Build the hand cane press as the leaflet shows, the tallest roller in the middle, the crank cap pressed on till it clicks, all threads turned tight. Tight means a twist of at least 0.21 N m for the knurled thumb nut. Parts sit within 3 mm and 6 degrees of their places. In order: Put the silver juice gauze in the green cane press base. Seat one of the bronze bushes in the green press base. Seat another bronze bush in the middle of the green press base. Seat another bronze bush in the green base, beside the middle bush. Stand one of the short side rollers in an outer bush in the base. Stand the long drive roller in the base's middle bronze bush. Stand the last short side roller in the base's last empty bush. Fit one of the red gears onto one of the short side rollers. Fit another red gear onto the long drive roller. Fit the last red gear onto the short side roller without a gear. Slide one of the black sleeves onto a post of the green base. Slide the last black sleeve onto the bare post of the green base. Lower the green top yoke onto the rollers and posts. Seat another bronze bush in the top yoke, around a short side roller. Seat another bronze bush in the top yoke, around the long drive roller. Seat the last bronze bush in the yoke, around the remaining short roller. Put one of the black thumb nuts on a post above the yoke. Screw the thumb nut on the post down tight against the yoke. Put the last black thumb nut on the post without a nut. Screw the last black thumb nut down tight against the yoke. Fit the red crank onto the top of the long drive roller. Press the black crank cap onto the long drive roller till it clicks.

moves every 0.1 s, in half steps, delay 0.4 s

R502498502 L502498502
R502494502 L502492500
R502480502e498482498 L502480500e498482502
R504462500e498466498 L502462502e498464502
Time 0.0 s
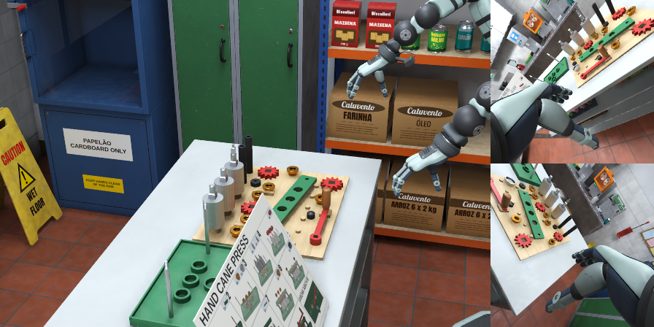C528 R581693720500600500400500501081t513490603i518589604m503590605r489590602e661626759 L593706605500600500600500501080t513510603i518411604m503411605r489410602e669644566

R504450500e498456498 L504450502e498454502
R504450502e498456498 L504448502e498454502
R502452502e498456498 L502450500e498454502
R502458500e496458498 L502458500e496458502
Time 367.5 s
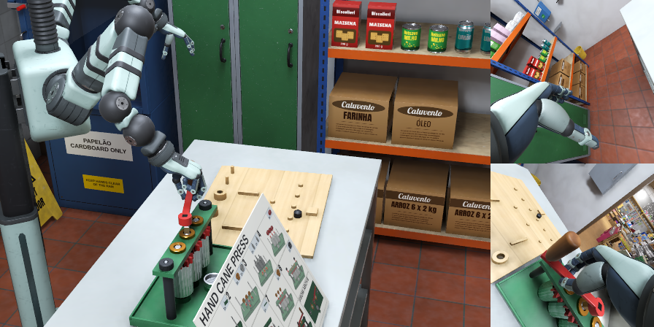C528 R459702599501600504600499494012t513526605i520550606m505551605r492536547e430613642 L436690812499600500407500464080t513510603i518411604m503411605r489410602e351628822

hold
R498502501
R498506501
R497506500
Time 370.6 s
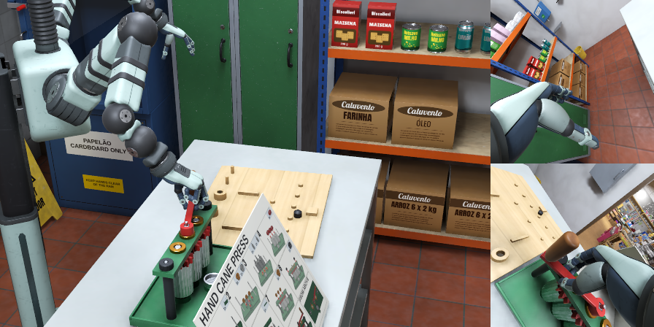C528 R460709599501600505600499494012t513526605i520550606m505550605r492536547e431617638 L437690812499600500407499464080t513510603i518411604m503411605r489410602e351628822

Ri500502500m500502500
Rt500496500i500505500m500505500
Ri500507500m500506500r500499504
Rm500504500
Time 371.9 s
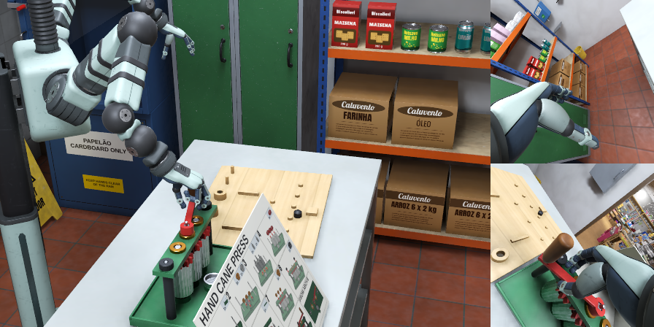C528 R460708599501600505600499493025t512520604i520558605m506558605r492534555e431616639 L437690812499600500407499464080t513510603i518411604m503411605r489410602e351628822

R597536531498518501500
R590536542497518500500
R583536549497518500500
R580536555497518500500
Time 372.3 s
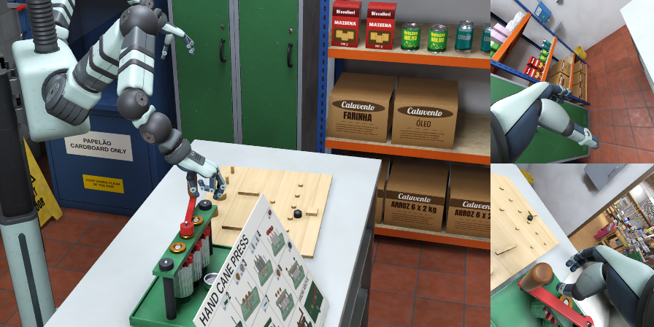C528 R471703600501600504599499487033t512516604i520562605m506562605r492534556e434616647 L436690812500600500407500464080t513510603i518411604m503411605r489410602e351628822

R580536557497518500500
R579538560499518498500
R577538564499518498500e521550557
R574538567498518501500
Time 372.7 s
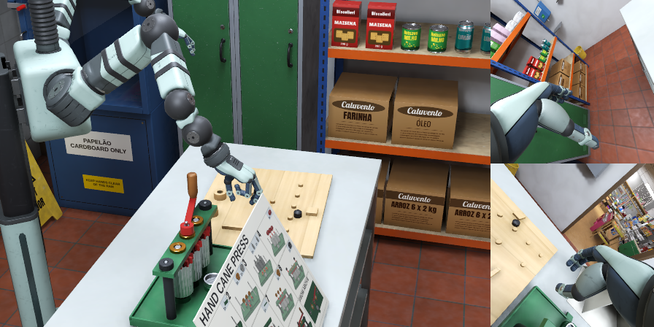C528 R492711608501600503596500474035t512516604i520563605m506563605r492534556e442624659 L437690812499600500407499464080t513510603i518411604m503411605r489410602e351628822

R566536573498520501500
R558534579497520500500
R549536583497518500500
R538540582500516500500
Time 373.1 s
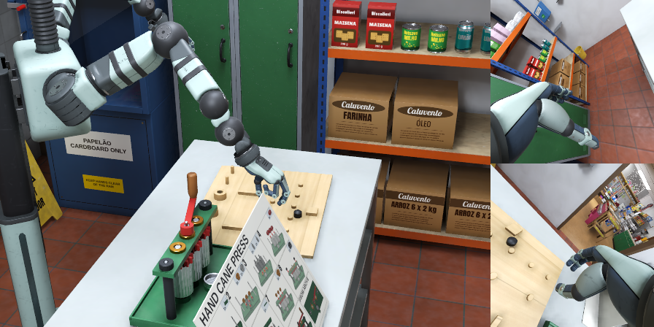C528 R509719621501600502592500461035t512516604i520563605m506563605r492534556e447633671 L437690812499600500407500464080t513510603i518411604m503411605r489410602e351628822

R526544563500512500500
R512552531
R502546509
R499524498
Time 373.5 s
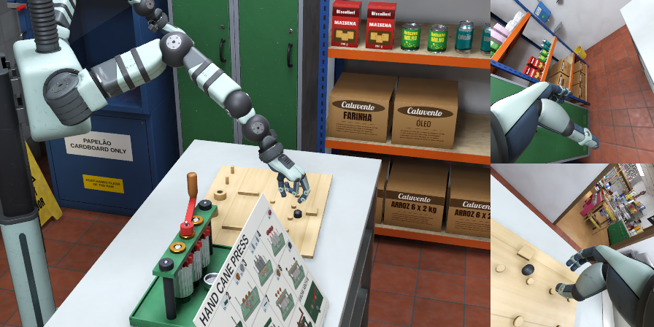C528 R522727638500600500586500449035t512516604i520563605m506563605r492534556e448642681 L436690812499600500407500464080t513510603i518411604m503411605r489410602e350628822

hold
hold
hold
R496516498
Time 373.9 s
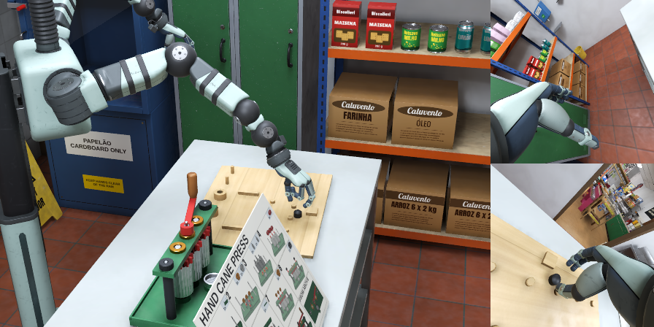C528 R526737647500600500583500444035t512516604i520563605m506563605r492534556e450651684 L437690813499600500407499464080t513510603i518411604m503411605r489410602e350628822

R495532496
R495536496500502500500
R498528497
R497516500
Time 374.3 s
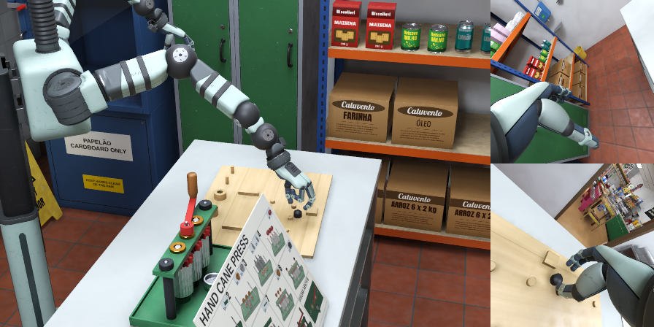C528 R526738647500600500583500445035t512516604i520563605m506563605r492534556e450651684 L436690812500600500407500464080t513510603i518411604m503411605r489410602e350628822

R497504500
hold
Rt500501500i500499500m500498500
Rt500505500i500496500m500495500
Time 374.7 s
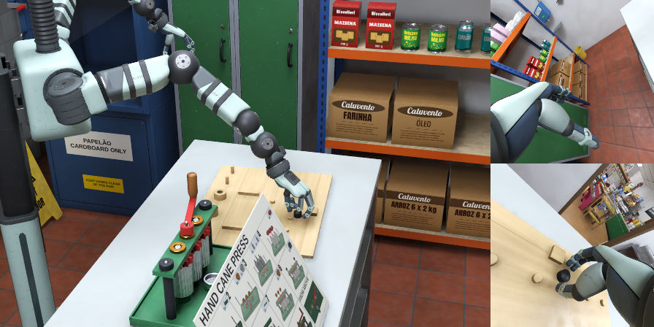C528 R526745646500600500583500444035t512516604i520563605m506563605r492534556e451656683 L437690812499600500407499464080t513510603i518411604m503411605r489410602e350628822

hold
Ri500496500m500495500
Rt500503500i500496500m500495500
Rt500503500i500496500m500495500
Ri500496500m500495500
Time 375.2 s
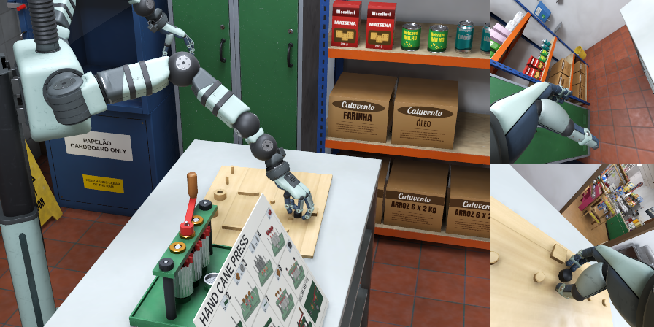C528 R526746646500600500583500444032t512517604i520562605m506561605r492534556e451656683 L436690812499600500407500464080t513510603i518411604m503411605r489410602e350628822

Rt500503500i500496500m500495500
Rt500503500i500496500m500495500
Rt500499500i500496500m500499500
Ri500496500
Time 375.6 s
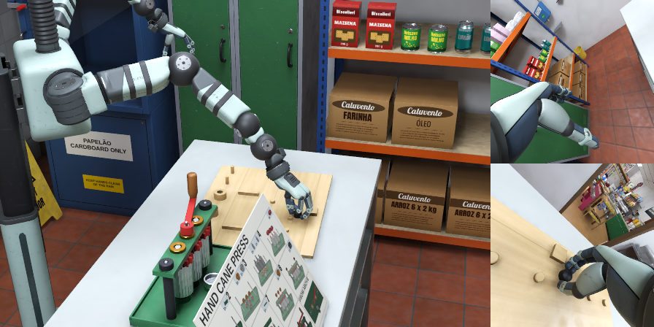C528 R526746646500600500583500444022t513521604i520557605m506555605r492534556e451656683 L436690812499600500407500464080t513510603i518411604m503411605r489410602e350628822

Rt500504499i499499500m500497499
Rt501514497i499497499m499493498r500500498
Rt502515496i499497498m499493497
Rt502516496i499494498m499493497r500500497
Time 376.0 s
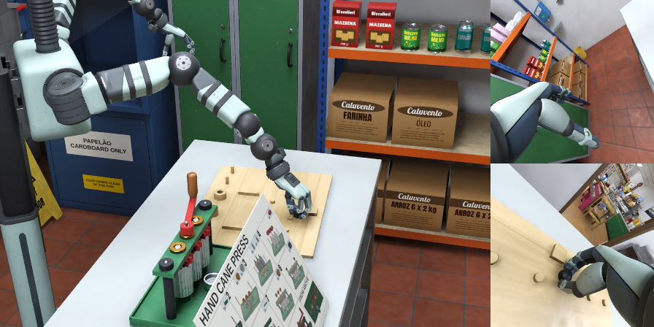C528 R526746646500600500583500444017t513522604i520553605m506552606r492534556e451656683 L436690812499600500407500464080t513510603i518411604m503411605r489410602e350628822

Rm500492496
Rt501514496i499493498r500500498
Rt500514496r500500498
Rr500500498
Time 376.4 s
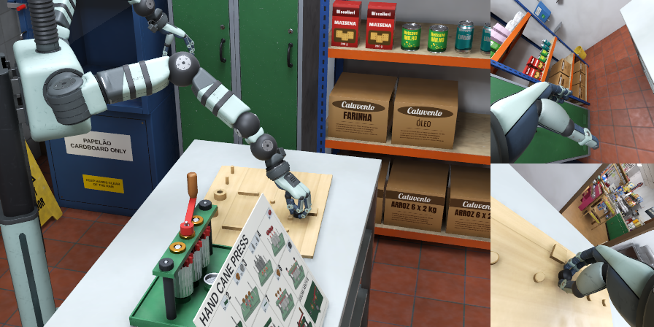C528 R526746646500600500583500444015t513524604i520552605m505551606r492534554e451656683 L436690812499600500407500464080t513510603i518411604m503411605r489410602e350628822

hold
Rr500500498
hold
hold
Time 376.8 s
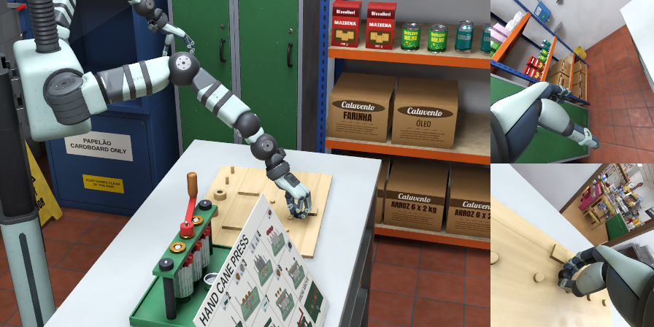C528 R526746646500600500583500444014t513524604i520552605m505550605r492534552e451656683 L436690812499600500407500464080t513510603i518411604m503411605r489410602e350628822

R499498498r500501498
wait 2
R498470497e495488506
R492442493r500501499
R474430477
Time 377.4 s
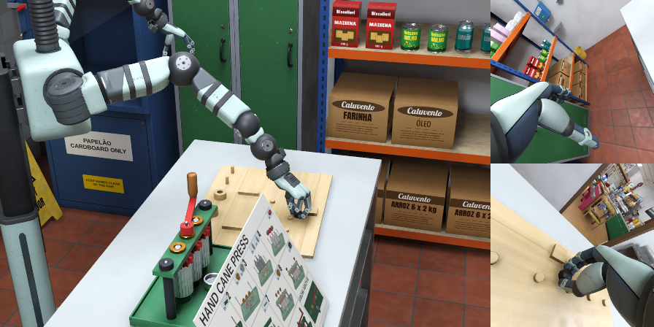C528 R526746646500600500583500444014t513524604i520552605m506550605r492534549e451656683 L436690812499600500407500464080t513510603i518411604m503411605r489410602e350628822

R456436456500504500500
R441446440499506498500
R435456432499506498500
R432460428500506500500
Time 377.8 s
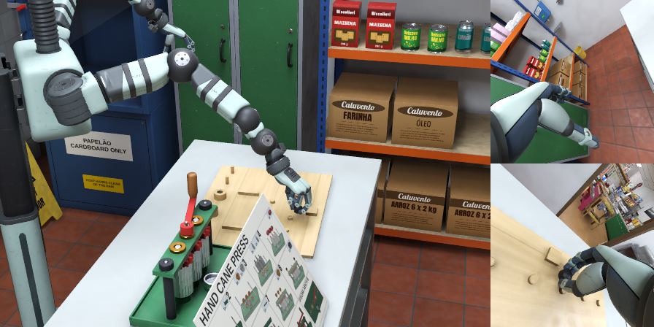C528 R525740646500600500583500444014t513524604i520552605m506550605r492535548e450652684 L437690812499600500407499464080t513510603i518411604m503411605r489410602e350628822

R431458427498508501500t500515495r499501500e489462483
R431458427498508501500e489466483
R431458430500506500500
R431458430500506500500m499491496
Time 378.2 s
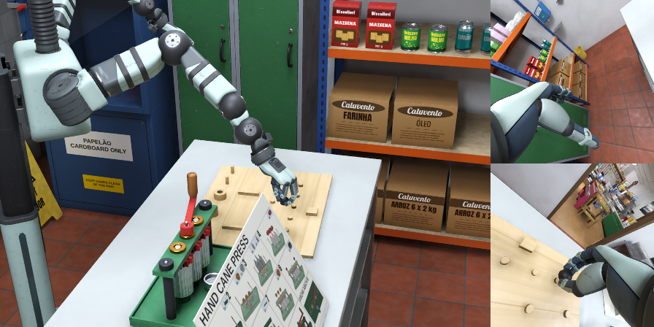C528 R514728635501600499581498441014t513524604i520552605m506550605r492536547e447641684 L436690812499600500407500464080t513510603i518411604m503411605r489410602e350628822

R429458428500508500500
R431460427500508500500
R432460428499506498500
R431458430499506498500e485470461
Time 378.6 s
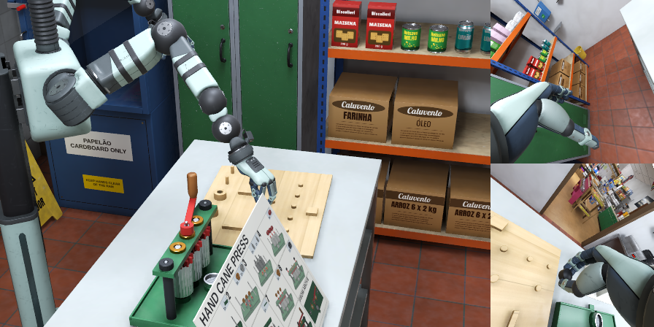C528 R500719619501600499578498437014t512525604i520552605m506551605r491536547e444632679 L436690812499600500407499464080t513510603i518411604m503411605r489410602e350628822

R431458430498508501500
R431458430498508501500
R429458428500506500500
R429458428500506500500
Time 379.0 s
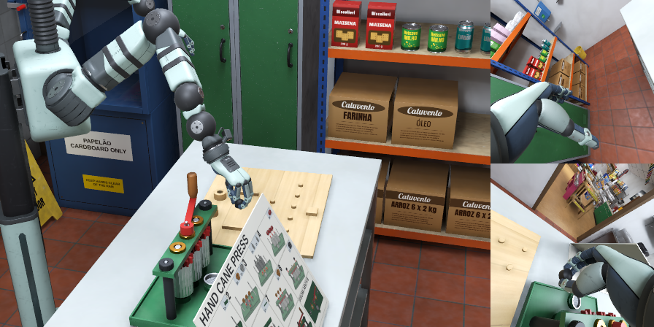C528 R486711604502600498574497433014t512525604i520552605m505551605r491536547e440623671 L436690812499600500407499464080t513510603i518411604m503411605r489410602e350628822

R433462430499506498500
R441476440499506498500
R453492453500506500500
R474500472
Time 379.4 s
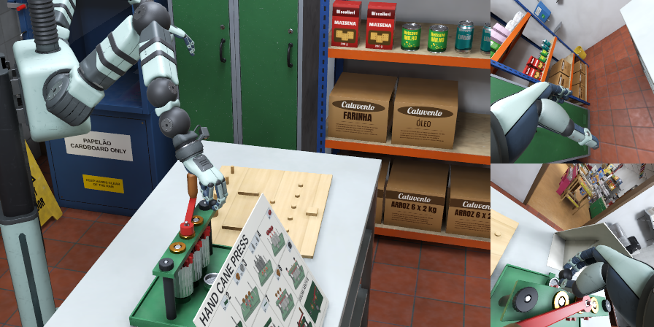C528 R471702589502600497571497429014t512525604i520552605m505551605r491536547e436616661 L437690812499600500407499464080t513510603i518411604m503411605r489410602e351628822

hold
hold
hold
hold
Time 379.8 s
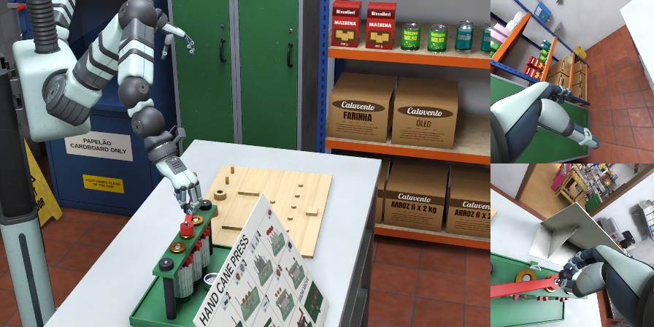C528 R459697576502600497568496426014t512525604i520552605m505551605r491536547e430612650 L436690812499600500407500464080t513510603i518411604m503411605r489410602e351628822

hold
R497506500
R497514502502500499500
R498518504
